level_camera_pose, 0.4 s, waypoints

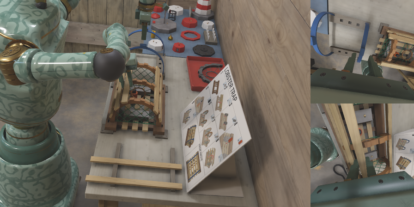R -35 807 1185, 24 97 -1, 97 -24 -3, 21. L 20 740 1483, 0 100 0, -3 0 -100, 36. Base. Camera 956, 6 60 80, 100 -9 0
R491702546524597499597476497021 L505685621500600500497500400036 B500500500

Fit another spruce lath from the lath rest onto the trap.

R493703546528596499596472497000
